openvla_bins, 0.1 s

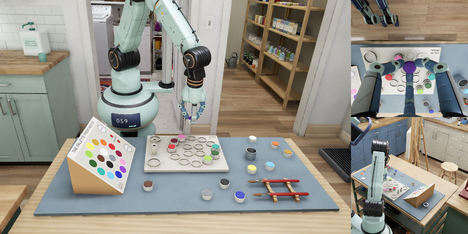R 66 3 1015, -3 81 58, 88 29 -36, 25, tips 0 -21 146, 19 10 146, -17 10 146. Base. Camera 591, 3 -89 -45

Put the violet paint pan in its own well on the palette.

128 139 134 128 128 128 19 128 128 128 128 128 128 128 128 128 128 128 128
